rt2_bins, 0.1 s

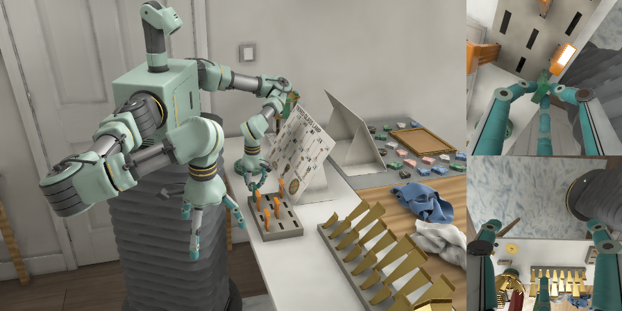R 336 -452 372, 0 0 -100, 0 100 0, 142, tips 0 -82 147, 71 41 147, -71 41 147. L 293 143 105, 0 0 -100, -4 -100 0, 18, tips 0 18 147, 19 -10 147, -10 -5 148. Base. Camera 612 -1128 969, -26 83 -49, 96 28 -3

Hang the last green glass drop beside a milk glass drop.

0 128 128 128 128 128 128 0 128 128 128 128 128 128 128 128 128 128 128 128 128 128 128 255 128 125 126 124 131 126 132 131 125 128 128 128
